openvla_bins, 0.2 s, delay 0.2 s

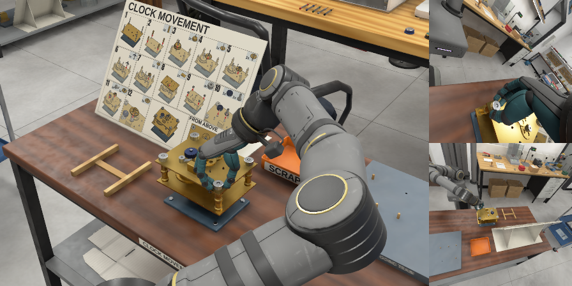R 6 71 922, 1 82 57, -99 -6 11, 17, tips 11 23 104, 20 53 105, 5 52 105. Base. Camera 702, -1 -82 -57

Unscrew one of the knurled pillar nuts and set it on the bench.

128 128 128 130 194 175 65 128 128 128 128 129 128 128 129 128 128 128 128
